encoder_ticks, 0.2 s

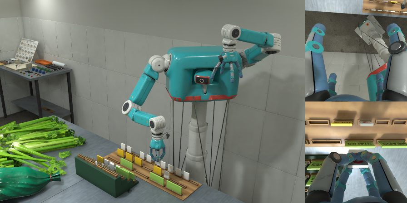R joints 6 33 -18 108 34 -98 30, 352 -328 141, 3 1 -100, 100 -6 3, 5, tips 0 -8 121, 9 0 123, 0 10 123, -9 0 123. L joints 114 27 -69 73 -67 103 -15, 419 -2 621, 0 0 -100, 0 -100 0, 126, tips 0 73 123, 73 0 123, 0 -73 123, -73 0 123. Torso joints 658. Base. Camera 1857 -574 1063, -92 13 -36, 14 99 1
2115,2426,1838,3271,2430,931,2390,5,0,-8,121,9,0,123,0,10,123,-9,0,123,3348,2355,1267,2877,1291,3225,1872,126,0,73,123,73,0,123,0,-73,123,-73,0,123,658,0,0,2048

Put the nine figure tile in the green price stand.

2057,2491,1901,3291,2480,958,2338,0,0,19,98,-30,0,82,0,-28,83,30,0,82,3348,2355,1267,2877,1291,3225,1872,126,0,73,123,73,0,123,0,-73,123,-73,0,123,658,0,0,2048
